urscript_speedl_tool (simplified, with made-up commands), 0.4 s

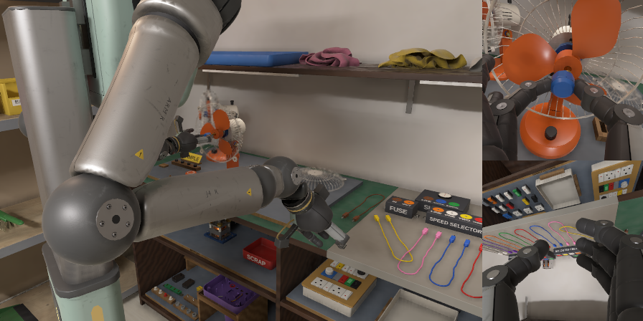R 189 422 719, 53 77 36, -56 0 83, 29, tips 0 -24 145, 23 23 147, 0 22 147, -23 23 147. L -141 351 1355, 62 4 79, 78 -11 -61, 19, tips 0 20 144, 23 -78 145, 0 -17 146, -23 -78 145. Base. Camera 1369, -1 31 95, 100 2 0

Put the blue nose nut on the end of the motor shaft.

right: speedl(in_tool([0.000, 0.000, 0.000, 0.00, 0.00, 0.00]), a=5)
right: rq_move(195)
right: set_thumb([0.000, 0.000, 0.000])
right: set_index([0.000, 0.000, 0.000])
right: set_middle([0.000, 0.000, 0.000])
right: set_ring([0.000, 0.000, 0.000])
left: speedl(in_tool([0.005, 0.011, -0.001, 0.00, 0.05, -0.01]), a=5)
left: rq_move(245)
left: set_thumb([0.000, 0.000, 0.000])
left: set_index([0.000, 0.000, 0.000])
left: set_middle([0.000, 0.000, 0.000])
left: set_ring([0.000, 0.000, 0.000])
set_base([0.000, 0.000, 0.000])
